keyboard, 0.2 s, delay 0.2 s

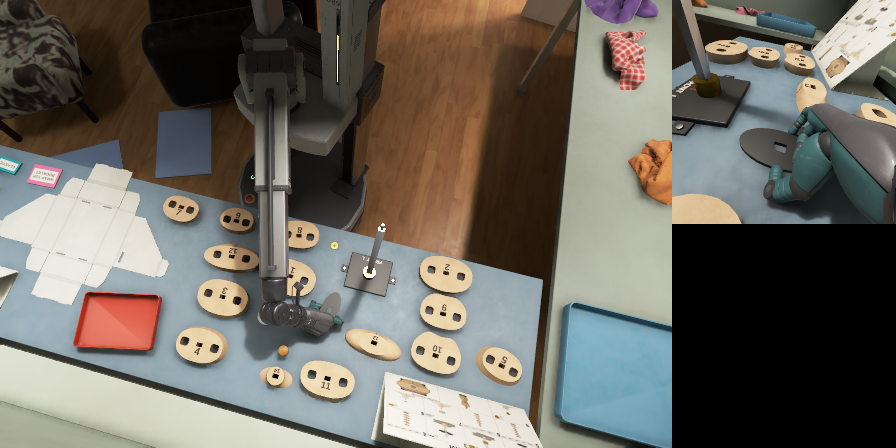R -24 1438 228, 22 89 39, 86 1 -51, 28, tips 17 17 107, 16 84 107, 6 36 87, -9 31 78, -19 32 70. Base. Camera 2178, 0 94 34, 100 0 0

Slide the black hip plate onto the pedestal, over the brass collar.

> x16 thumb 1 10 -5 index 2 -8 -6 middle 0 -1 -2 ring 0 0 -2 little 1 0 -2
